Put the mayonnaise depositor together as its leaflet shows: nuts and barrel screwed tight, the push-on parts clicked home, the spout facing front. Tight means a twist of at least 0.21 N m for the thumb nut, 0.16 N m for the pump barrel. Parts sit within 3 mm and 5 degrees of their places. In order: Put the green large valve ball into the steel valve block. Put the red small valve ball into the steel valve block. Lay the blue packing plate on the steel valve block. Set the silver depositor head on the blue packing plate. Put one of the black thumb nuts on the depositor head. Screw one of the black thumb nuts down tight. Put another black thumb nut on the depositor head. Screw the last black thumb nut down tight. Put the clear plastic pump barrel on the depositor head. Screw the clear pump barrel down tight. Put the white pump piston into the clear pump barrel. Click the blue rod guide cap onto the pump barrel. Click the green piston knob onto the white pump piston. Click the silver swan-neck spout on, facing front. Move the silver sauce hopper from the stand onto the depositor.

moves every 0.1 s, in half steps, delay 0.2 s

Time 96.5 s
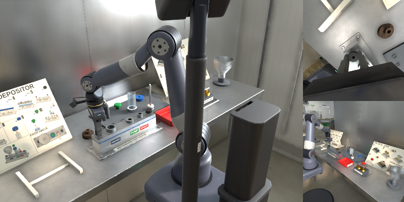C527 R441667501500600499480501598029e508565477

R502502500502524498510
R502502500502504498509
hold
hold
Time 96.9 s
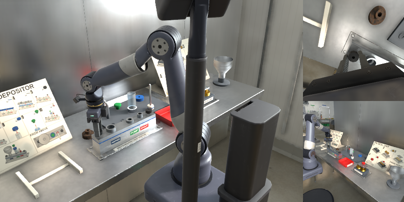C527 R441668501500600500508500600038e508565477

R502500500500494500500
R502500500500456500500
R502498502500414500500
R502498500500396500500
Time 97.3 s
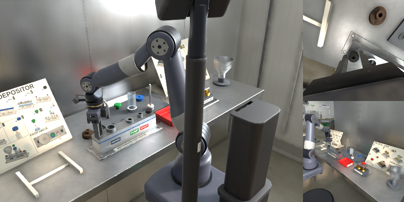C527 R441668501500600500494500600038e508565477

R502498500500392500500
R502500500500394500500
R502500500498394500500
R502500500498392498500
